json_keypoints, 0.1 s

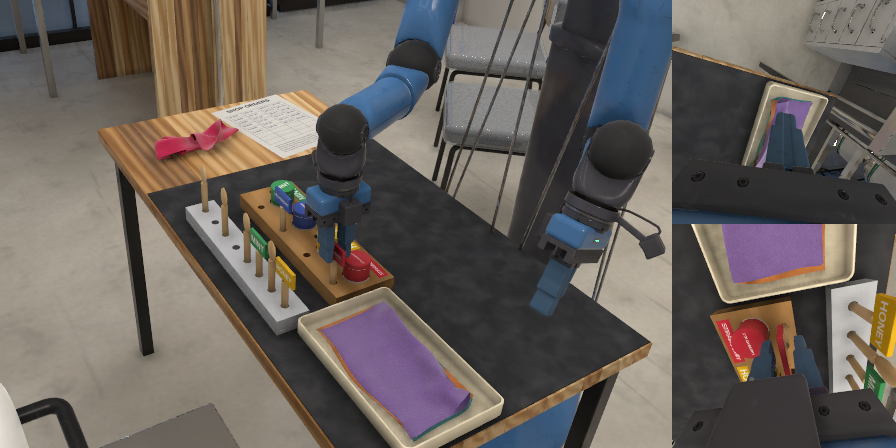R 513 43 98, 0 0 -100, 100 -4 0, 24. L 412 384 188, 40 6 -91, 90 12 41, 0. Base. Camera 1084 809 790, -50 -67 -56, -82 57 6
{"right": {"points": [513.4, 42.4, 218.4, 490.8, 43.6, 98.5, 535.0, 41.8, 98.3]}, "left": {"points": [363.2, 377.3, 297.7, 420.8, 385.2, 192.3, 402.7, 382.8, 184.1]}, "base": [0.0, 0.0, 0.000]}

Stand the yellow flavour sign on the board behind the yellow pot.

{"right": {"points": [513.4, 42.4, 221.1, 490.9, 43.6, 101.2, 535.2, 41.9, 101.0]}, "left": {"points": [363.2, 377.2, 297.8, 420.8, 385.1, 192.3, 402.7, 382.7, 184.1]}, "base": [-0.1, 0.1, 0.000]}
